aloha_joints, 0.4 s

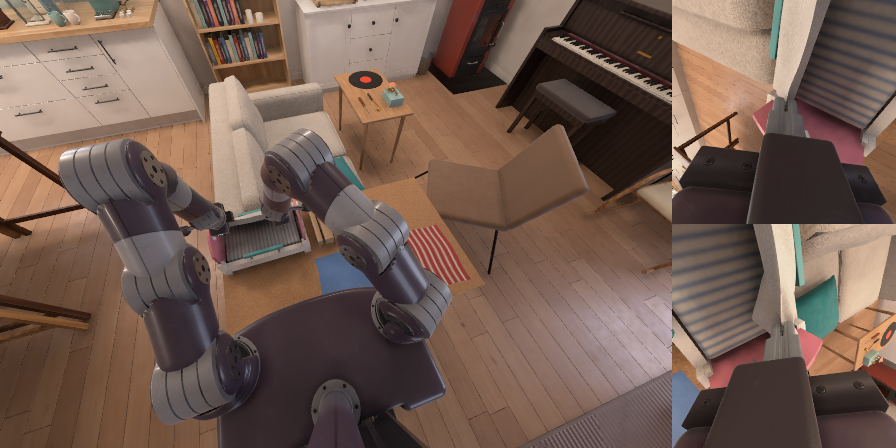R joints -32 46 10 102 -110 18 49, 521 26 154, 54 0 -84, 84 0 54, 2. L joints 2 59 -27 132 -165 14 74, 530 222 162, 49 8 -87, -87 -1 -49, 2. Torso joints 745. Base. Camera 9 -19 846, 50 -16 -85, -30 -95 0
[0.040, 1.030, -0.480, 2.304, -2.878, 0.237, 1.290, 0.02, -0.562, 0.800, 0.168, 1.782, -1.926, 0.307, 0.855, 0.03, 0.745, 0.000, 0.000, 0.000]

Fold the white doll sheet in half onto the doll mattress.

[0.040, 1.030, -0.480, 2.306, -2.882, 0.238, 1.293, 0.00, -0.563, 0.810, 0.155, 1.789, -1.940, 0.311, 0.871, 0.00, 0.745, 0.000, 0.000, 0.000]
